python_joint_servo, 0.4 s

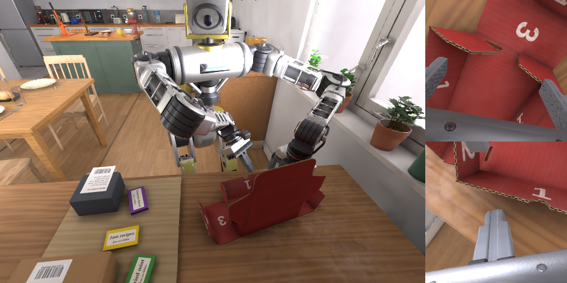R joints 85 -3 -128 123 -157 81 -58, 306 63 45, 60 29 -74, 44 -90 0, 0. L joints 77 33 -90 95 84 -82 160, 434 105 78, -7 -8 -99, 99 13 -8, 110. Torso joints 406. Base. Camera 738 -285 564, -74 32 -59, 39 92 1
right.servo_j([1.486, -0.060, -2.232, 2.140, -2.735, 1.411, -1.018])
right.gripper.move(0.000)
left.servo_j([1.336, 0.576, -1.568, 1.666, 1.466, -1.432, 2.793])
left.gripper.move(0.110)
torso.move(0.406)
base.move(0.000, 0.000, 0.000)

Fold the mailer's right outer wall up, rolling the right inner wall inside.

right.servo_j([1.540, -0.010, -2.212, 2.123, -2.702, 1.331, -1.064])
left.servo_j([1.312, 0.560, -1.577, 1.616, 1.506, -1.444, 2.759])
torso.move(0.405)
